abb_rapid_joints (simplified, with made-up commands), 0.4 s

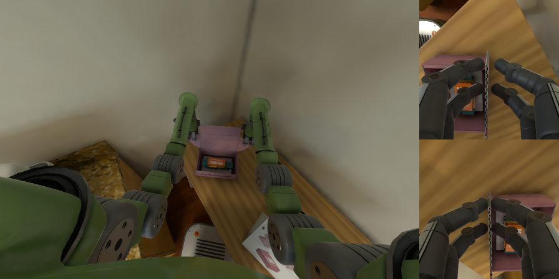R joints -8 23 38 46 52 -137 -123, 607 -127 194, -2 0 -100, -100 -4 2, 2, tips 19 -8 147, 18 10 147, -18 10 146, -18 -10 146. L joints -1 20 35 55 57 -144 -120, 593 194 193, -2 0 -100, 100 4 -2, 11, tips 19 14 146, 18 -14 146, -18 -14 146, -18 11 147. Torso joints 816. Base. Camera 108 12 853, 58 10 -81, 16 -99 0
T_ROB_R: MoveAbsJ [-7.5,23.0,37.6,45.8,52.1,-137.0,-122.9], v10, fine, tool0;
T_ROB_R: g_MoveTo 1.5;
T_ROB_R: Set_thumb [18.5,-7.9,146.7];
T_ROB_R: Set_index [18.4,9.6,146.6];
T_ROB_R: Set_middle [-18.4,9.9,146.4];
T_ROB_R: Set_ring [-18.4,-9.7,146.4];
T_ROB_L: MoveAbsJ [-0.6,20.2,34.9,54.7,57.0,-144.3,-120.0], v10, fine, tool0;
T_ROB_L: g_MoveTo 11.2;
T_ROB_L: Set_thumb [18.6,13.6,146.0];
T_ROB_L: Set_index [18.4,-13.6,146.4];
T_ROB_L: Set_middle [-18.4,-13.9,146.4];
T_ROB_L: Set_ring [-18.4,10.7,146.5];
Set_torso [815.6];
Set_base [0.0,0.0,0.0];

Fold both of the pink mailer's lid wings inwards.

T_ROB_R: MoveAbsJ [-7.9,19.3,42.3,45.1,52.2,-137.7,-110.0], v50, fine, tool0;
T_ROB_R: g_MoveTo 0.0;
T_ROB_R: Set_thumb [18.5,-2.6,144.6];
T_ROB_R: Set_index [18.4,1.5,143.4];
T_ROB_R: Set_middle [-18.4,0.8,143.8];
T_ROB_R: Set_ring [-18.4,-1.1,143.7];
T_ROB_L: MoveAbsJ [-0.7,15.9,39.9,54.5,57.4,-144.6,-107.3], v50, fine, tool0;
T_ROB_L: g_MoveTo 0.0;
T_ROB_L: Set_thumb [18.6,7.1,147.0];
T_ROB_L: Set_index [18.4,-6.3,146.4];
T_ROB_L: Set_middle [-18.4,-6.7,146.4];
T_ROB_L: Set_ring [-18.4,4.3,146.6];
Set_base [-0.1,0.1,0.0];
